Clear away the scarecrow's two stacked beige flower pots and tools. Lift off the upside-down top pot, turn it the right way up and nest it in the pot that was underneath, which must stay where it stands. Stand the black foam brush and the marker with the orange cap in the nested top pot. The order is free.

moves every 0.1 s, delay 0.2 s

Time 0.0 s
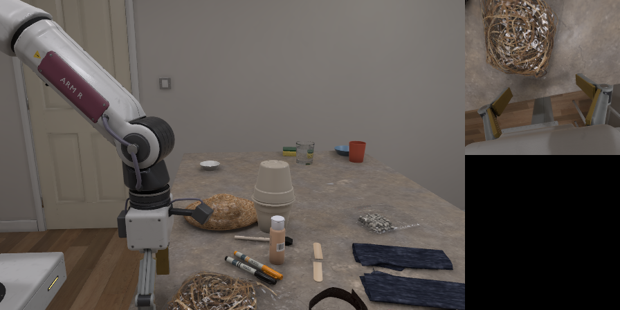C515 R466598382500600500504500400144

hold
R501492502499499497500
R503481504497498493500
R509469512494495486500
R516463521491491480500
R525464534489486474500
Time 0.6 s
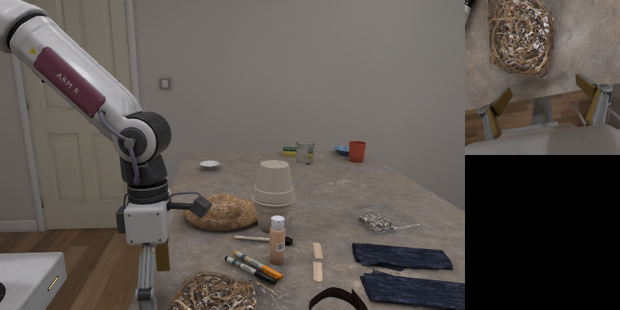C515 R467595383504600498505498400144

R532468546489482469500
R536475554493480468500
R537480557497480469500
R536485557501480471500
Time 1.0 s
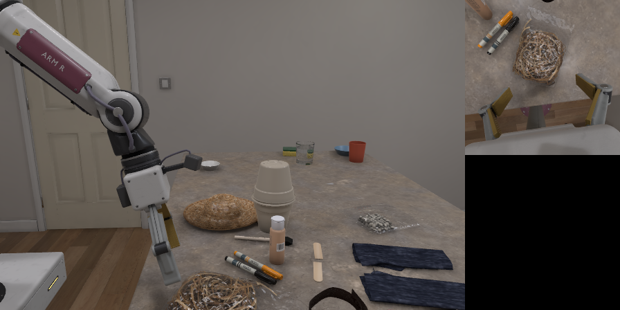C515 R474584392531594489517483403144

R538486562506480472500
R540486567511478473500
R540487567514479475500
R537488564516480478500
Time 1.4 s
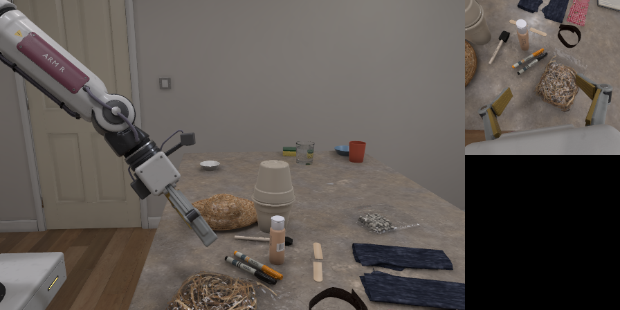C515 R486579410560580499530476408144

R536489561518481481500
R537490563521479484500
R538491563523478486500
R536495560523478490500
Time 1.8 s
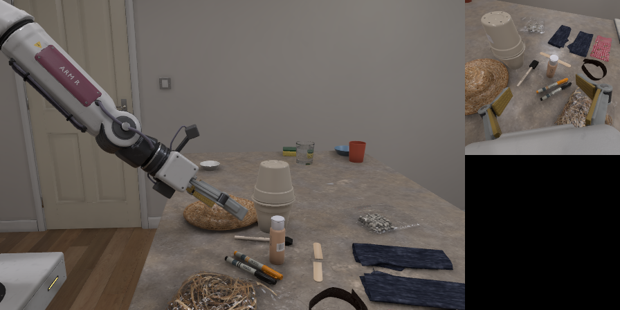C515 R498575430574562524544482412144

R533499553520480493500
R528506543516484496500
R523510532511488498500
R516509519
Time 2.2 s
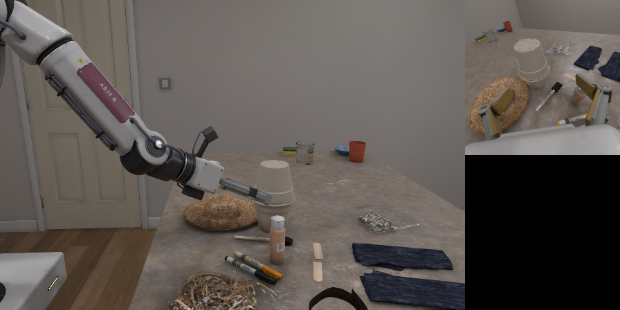C515 R509573448571546553562495422144

R509506509
hold
R501501500501500500500
hold
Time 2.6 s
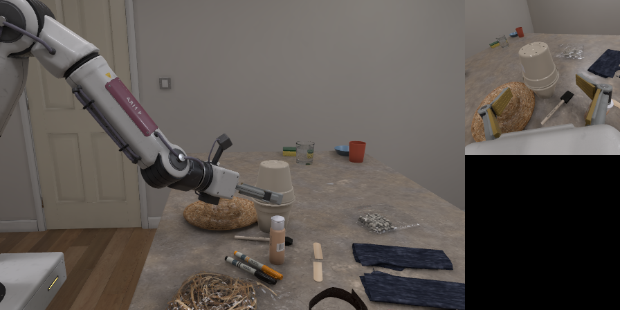C515 R514576455567541562568499427144

hold
R509505511505499496500
R518509522510499491500
R527513533514499486500
R531513536516500483500
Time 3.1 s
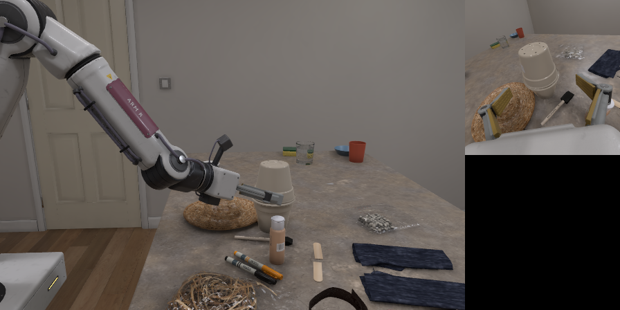C515 R514576455567540562568500427144

R530511532514501484500
R525508525510501487486
R518505517506501492500
R512503511
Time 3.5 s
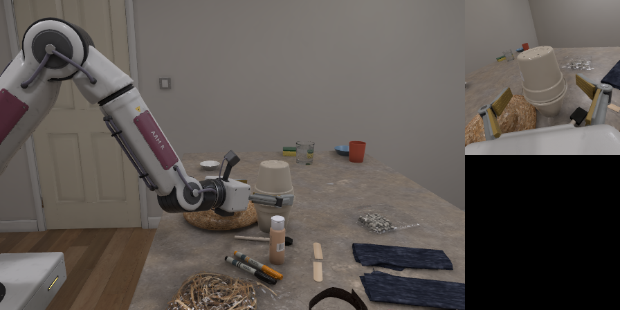C515 R523580465571520568569501427144

R507502506502501498500
hold
hold
R500500501
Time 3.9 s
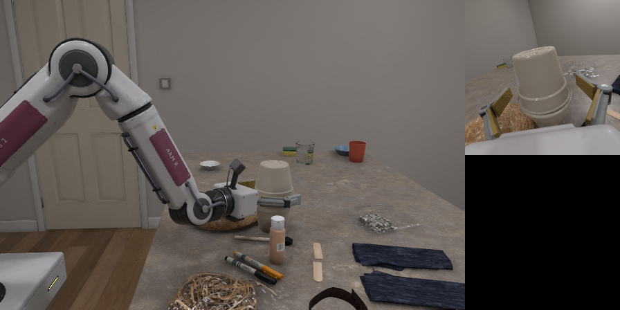C515 R528581470573511568568500427144

hold
R500500500500499500460
R500500500
hold
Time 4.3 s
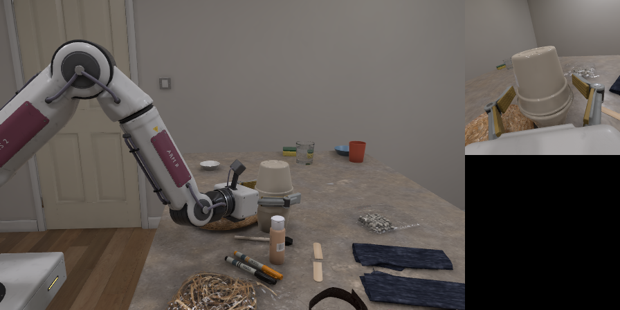C515 R528581470573510567568500426132

R500499500500500500500
hold
hold
R500500500
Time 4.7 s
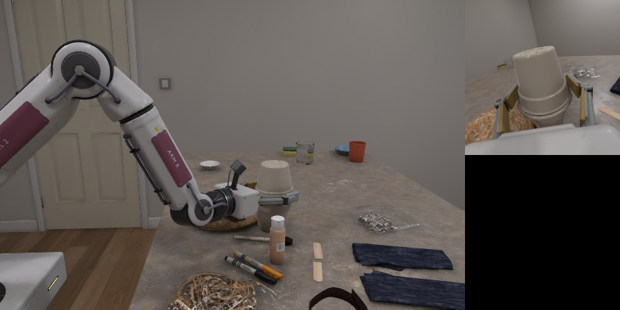C515 R528581470573510568568500427109

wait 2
R500489500
R500478500499500498500
R500469500491499490500
R500467500481498479500
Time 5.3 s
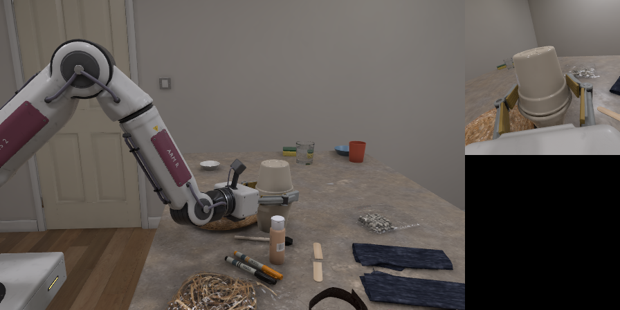C515 R528580470573510568568500427109

R499470500472497468500
R499473499467496461500
R499477499464497458500
R500479499463498457500
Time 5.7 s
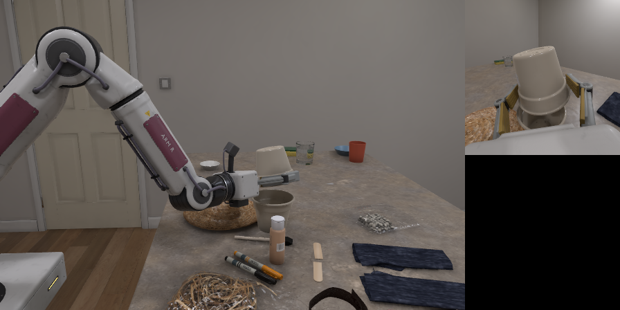C515 R528570470573508568567471431109

R500480500462499456500
R500482500461500456500
R500484499461500456500
R500486499461501456500
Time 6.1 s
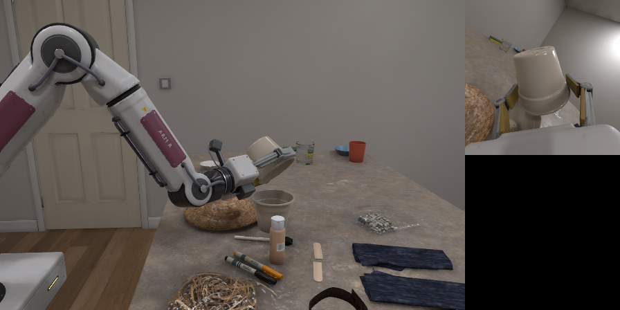C515 R528563470573501568543422455109

R500487499461502456500
R500489499460503456500
R499491500460504457500
R499493499459504457500
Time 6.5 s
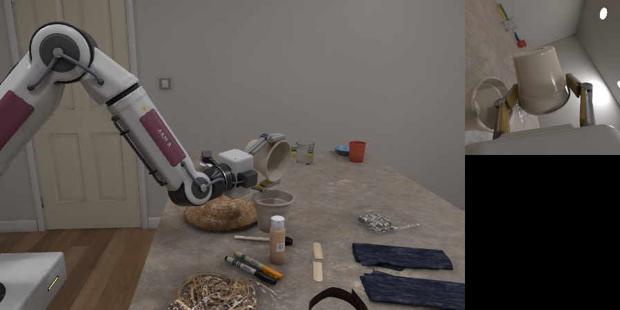C515 R528559470573495568499400493109

R499495500459504458500
R500497499459505458500
R500499499460505459500
R500501499460506460500
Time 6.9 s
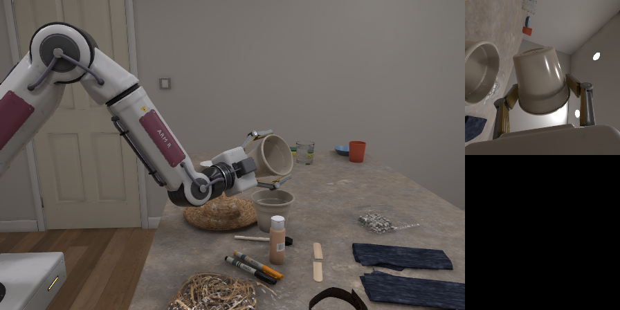C515 R527557470573492568457417536109

R500502499462505462500
R500504500464505465500
R500508500469504471500
R500510500475504477500
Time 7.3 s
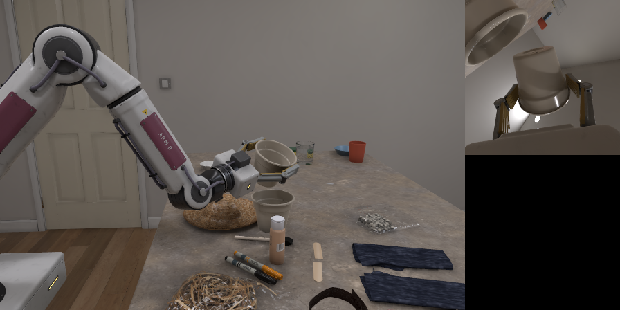C515 R527557469573489568434463565109

R500509500484503485500
R499506500491501492500
hold
hold
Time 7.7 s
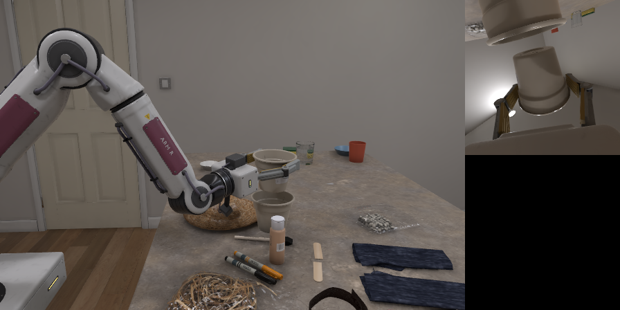C515 R528560469573489567432497573109

hold
hold
R500513501
R500527502
R500541502
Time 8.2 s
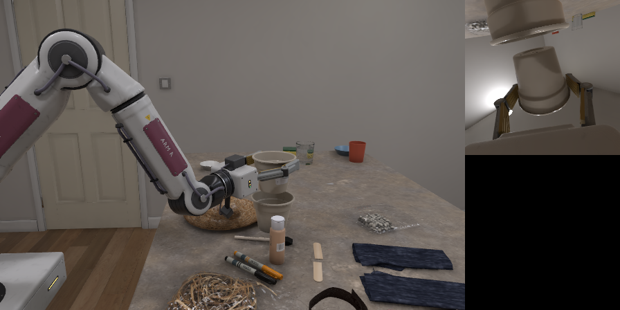C515 R527560469573490568432500573109

R499546502
R499543501
R499536500
R500525500
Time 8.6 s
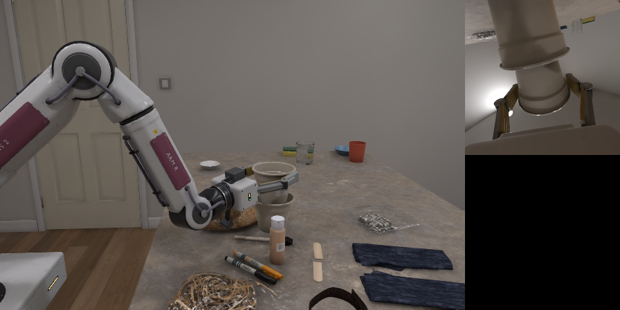C515 R527570470573490568432500573109

R500516500500500500523
hold
hold
hold
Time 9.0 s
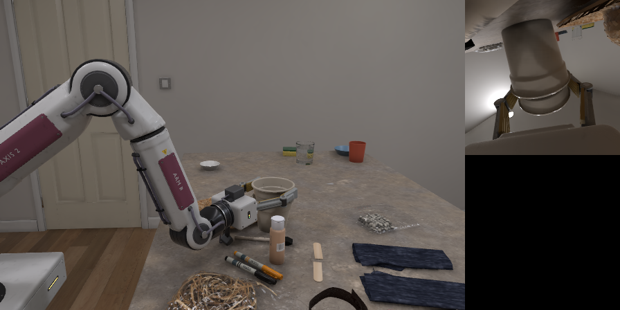C515 R527579470573490568432500573109

hold
hold
hold
hold
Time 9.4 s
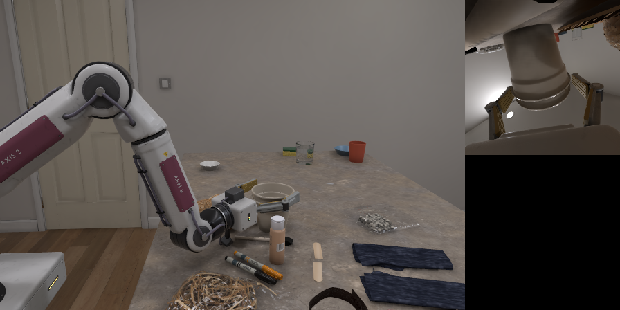C515 R527580470573489568432500573132

R498488497499501504500
R495476494499501509500
R491465489499503517500
R488463484498505524500
R484466480498508529500
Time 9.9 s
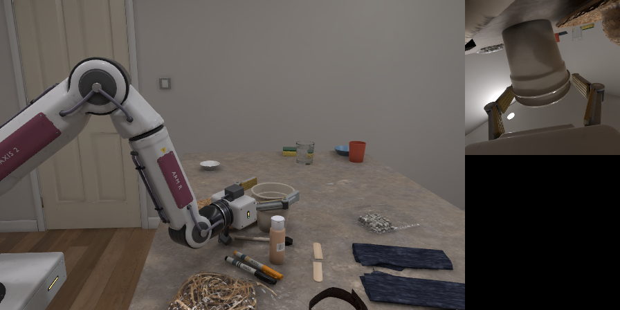C515 R527579470573491568432499573132

R481472476498511532500
R479479472498515534460
R478486470498519535460
R478493468497522535460
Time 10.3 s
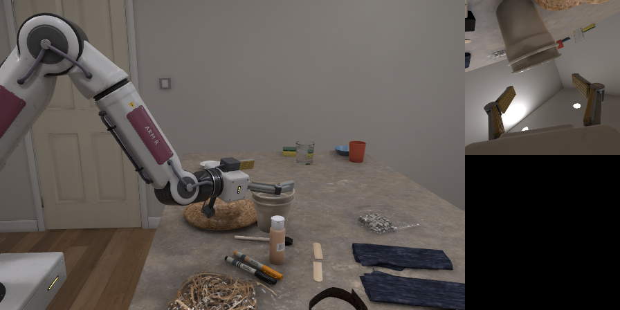C515 R523568465576510564438484577132

R478500469497525532500
R479506470496526529460
R479512471496528527460
R479518469495531527460
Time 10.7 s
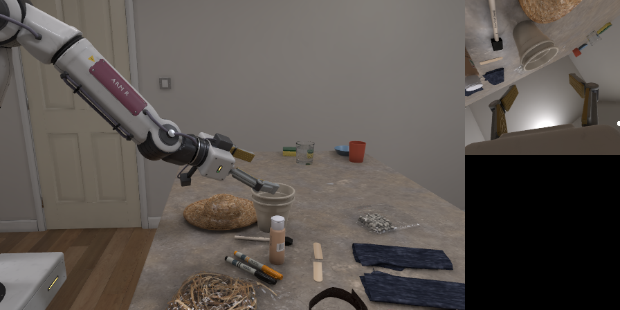C515 R516564455578543546467465588109

R478524469494533527460
R478528470492534525460
R480531471490535522472
R482534472488536519500
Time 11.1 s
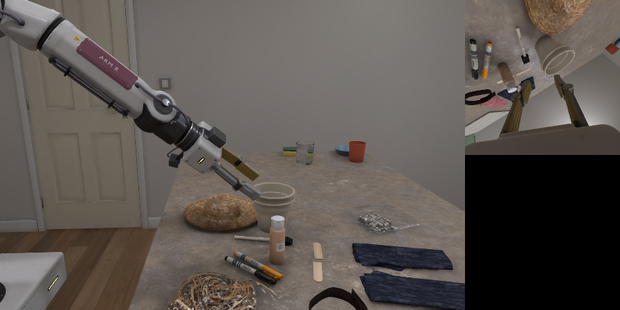C515 R510568446572566521506465593050

R484535475486535516500
R487534478485533513500
R491532483485529510500
R495529487486524507500
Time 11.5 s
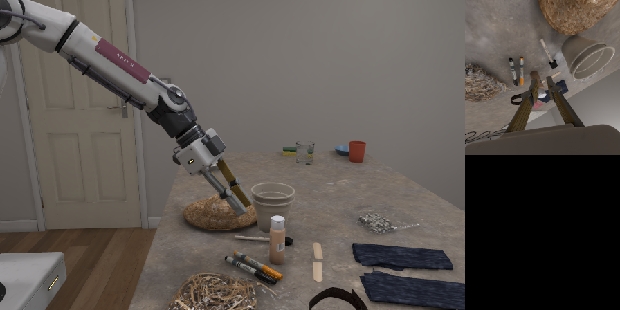C515 R504578438557581488546480587022

R497524491489518504500
R498516494493511502500
R499508497
hold
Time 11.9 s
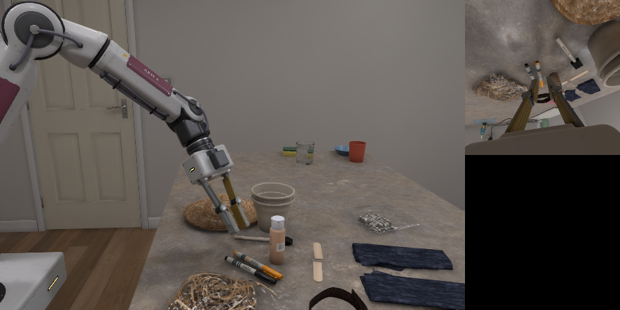C515 R501588433542582462569497572022

hold
hold
R501513498
R502525496
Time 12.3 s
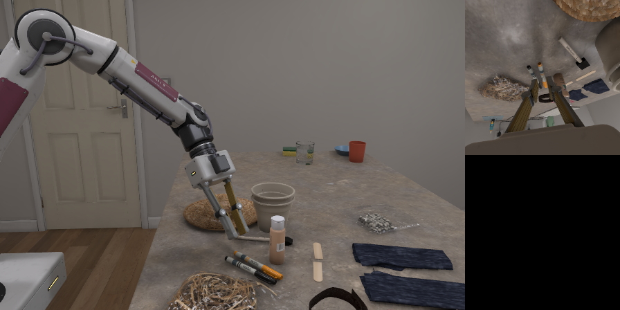C515 R501590432540581458573500568022

R502532495
R502531496500501500500
R501523498
R501515499
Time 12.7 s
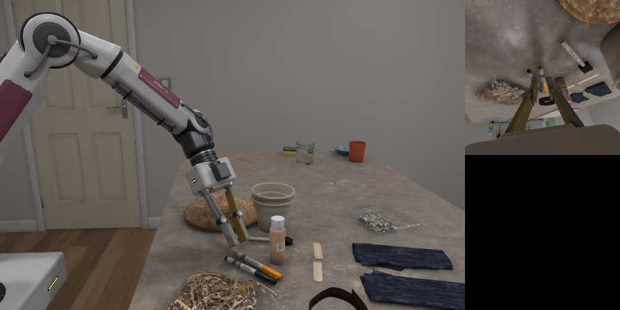C515 R502595431540581458573500568022

hold
hold
hold
R500500500500500500478
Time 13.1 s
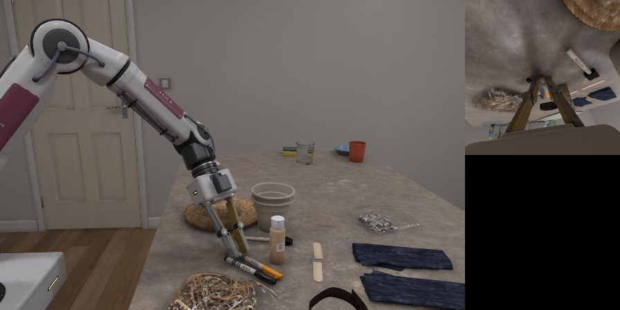C515 R502601431540581457573500568022

hold
hold
hold
hold
hold
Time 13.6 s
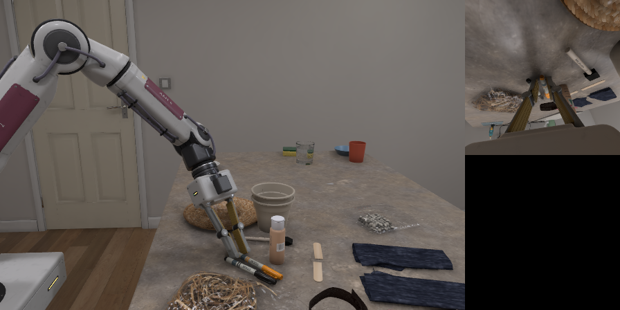C515 R502601431540581457574500568015

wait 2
R501486501505505495500
R503471503511512489500
R507450507520521482500
R511436512527528477500
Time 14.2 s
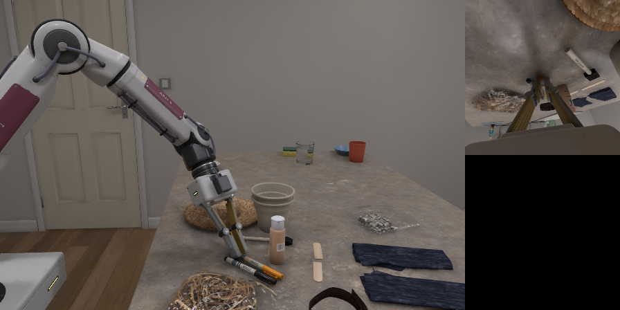C515 R502601431540581457574500568011

R516424516534533473500
R519419520539536471500
R523417524543538471500
R525418526545538472500
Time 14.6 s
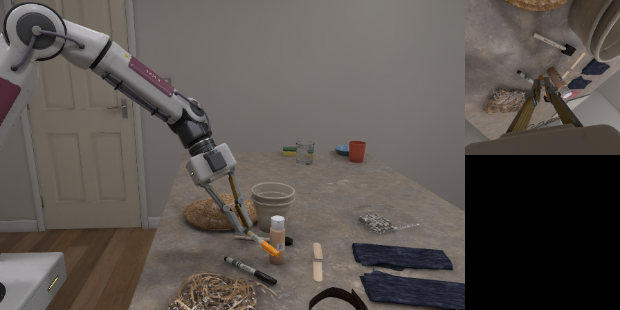C515 R505584434548581467585467542011

R527424528548539475500
R528432529550539477500
R529444530552540481500
R530456531554540484500
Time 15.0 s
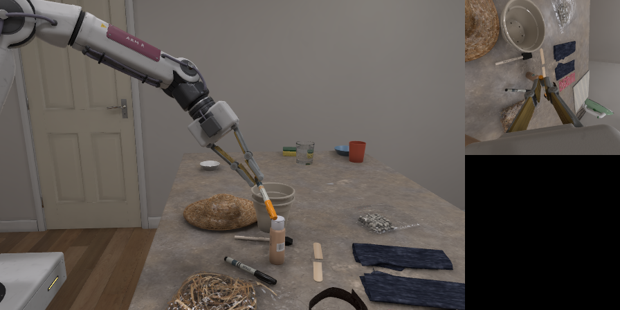C515 R512559441562577481575436485011

R531471531554540489500
R530484531554539492500
R527495527551537495500
R522503523546534498500
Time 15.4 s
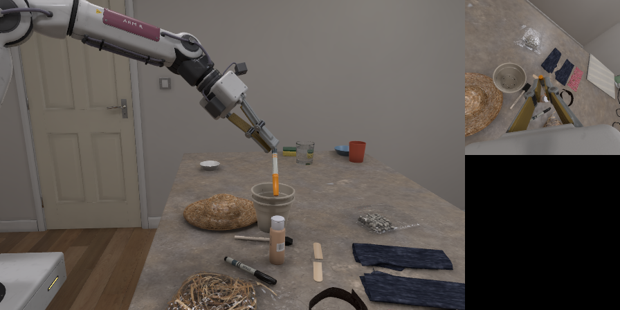C515 R520544450570572493548446431011

R517510517539529500500
R511514511531524502500
R506512506521516502500
hold
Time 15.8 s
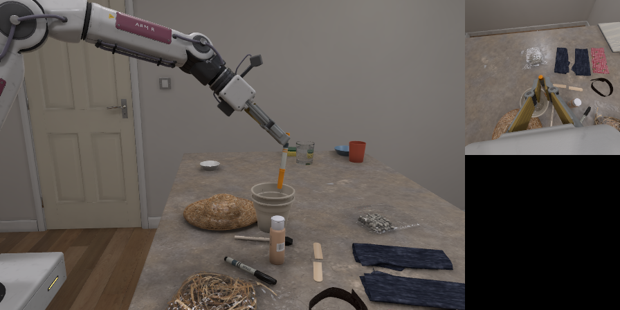C515 R529543458572569503508495400011

hold
hold
hold
hold
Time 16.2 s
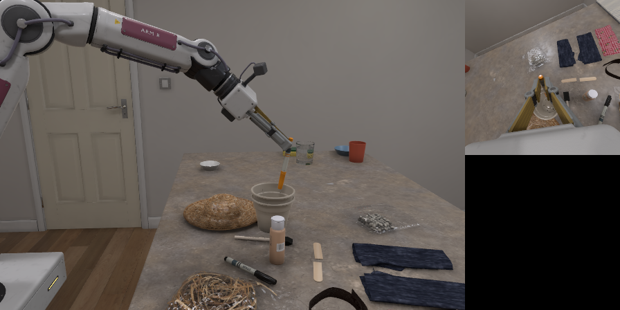C515 R530546460572569506495514401011

R500511501
R500522501
R500536500
R500543500
R500545500
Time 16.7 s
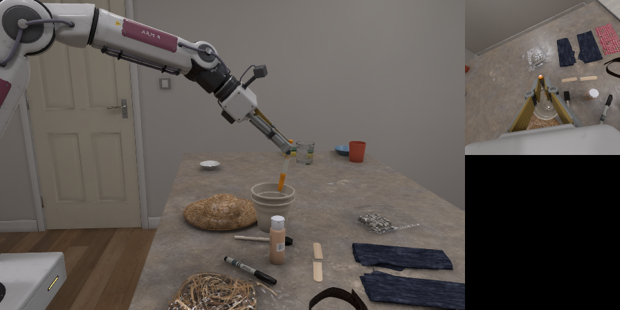C515 R530548460572569506494514401011

R500543500
R499536500
R499528500
R499520500
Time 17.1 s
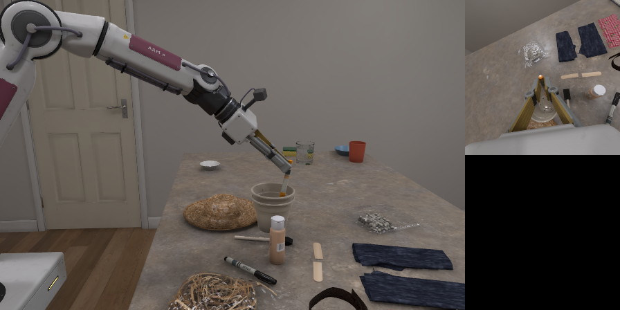C515 R531561460572569506494514401011

R500514500500500500511
hold
hold
hold
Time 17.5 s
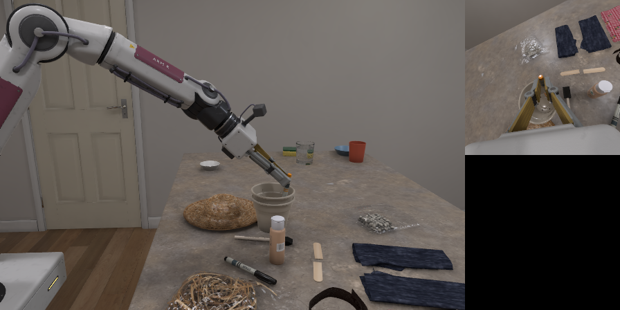C515 R530569460572569506494514401011

hold
hold
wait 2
R492490499
R484479498501500499500
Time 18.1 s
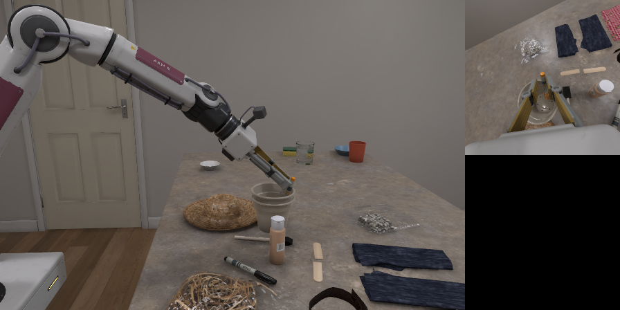C515 R530570460572569506494514401022

R469468495
R457468491500500501500
R445484485498501507500
R440508479495503514500
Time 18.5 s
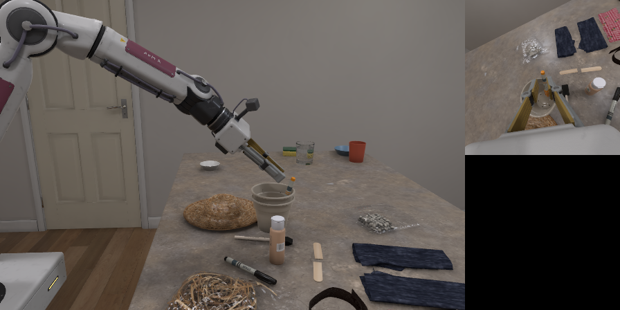C515 R527565460572569506495514401022

R447535478494505523500
R459554481494506528500
R477562488495506529500
R491562494496505526500
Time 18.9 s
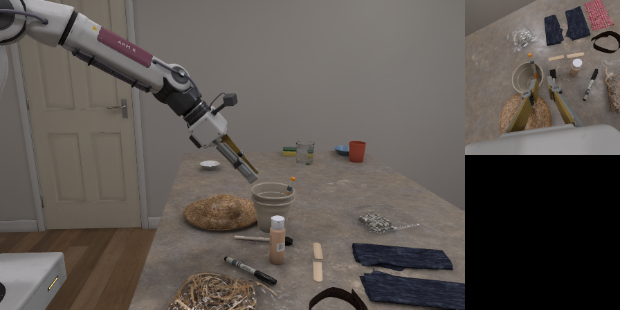C515 R508565453562578501490509401022

R501555498497503520500
R504546499498502514500
R503531499
hold
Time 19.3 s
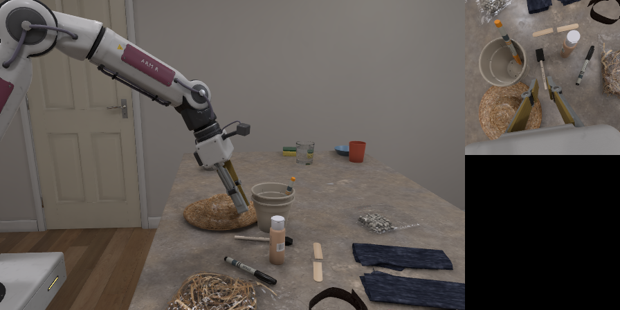C515 R505584451540592495483501401022

hold
hold
hold
hold
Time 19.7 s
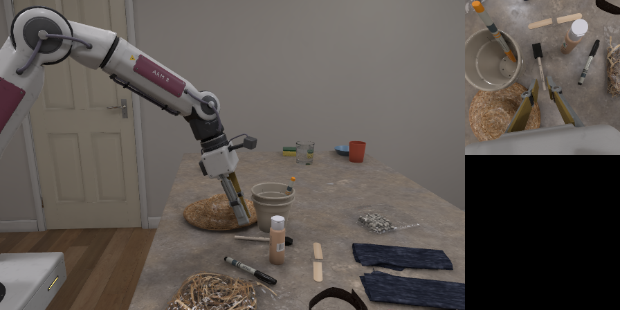C515 R506589451535593494483500402022

R503513500500501501500
R505525501
R506533500
R504532500500501500500
R502524500
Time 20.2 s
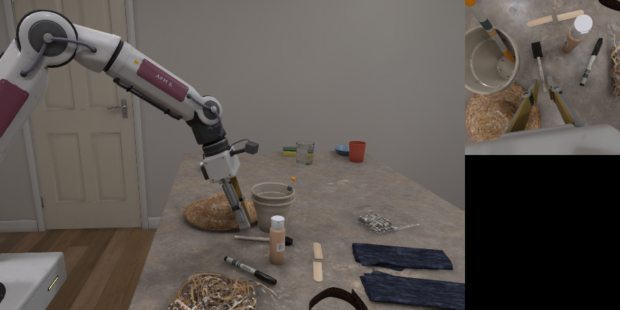C515 R506594451534594494482500402022

R501515500
hold
R500503500
hold
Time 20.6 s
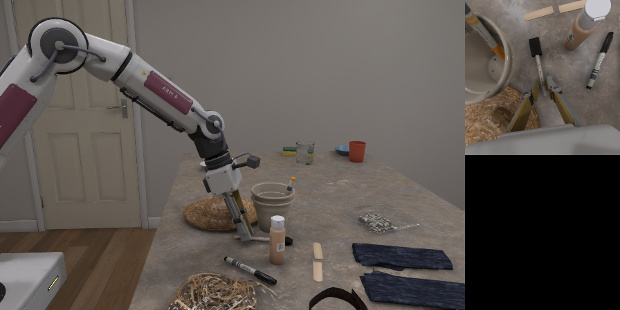C515 R507601451535594493481500402022

R500500500500500500478
hold
hold
hold
hold
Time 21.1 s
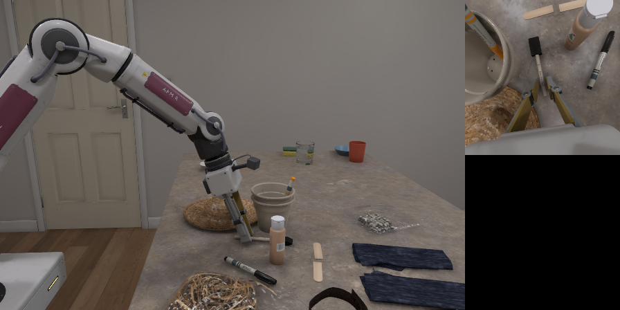C515 R507601451535594493481500402020

hold
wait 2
R499487500505506498500
R498472501511512497500
R495452502520521496500
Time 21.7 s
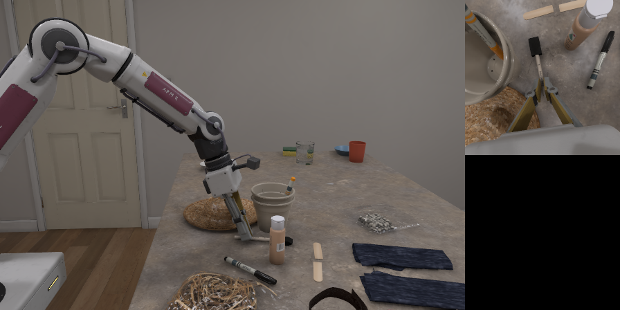C515 R507601451535594493481500402008

R492438502526528496500
R487426503533534497500
R485419504537537498500
R484415505541539499500
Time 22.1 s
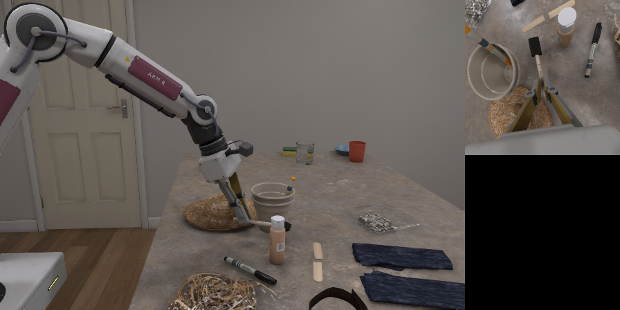C515 R506590452538593502465516408008

R487416508543539500500
R496423512545539503500
R507433517546538506500
R524446524548538509500
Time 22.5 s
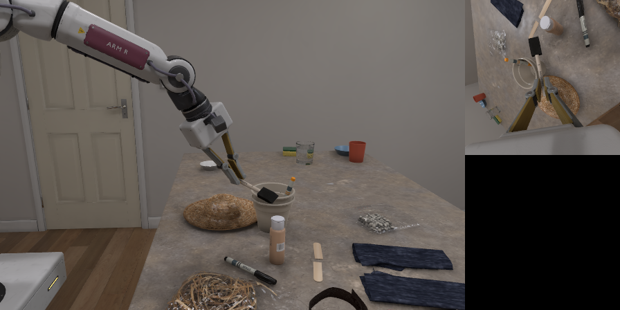C515 R501562453546585525431552450008

R539459529549537512500
R553474535549535515500
R561487537548533518500
R560498535544529519500
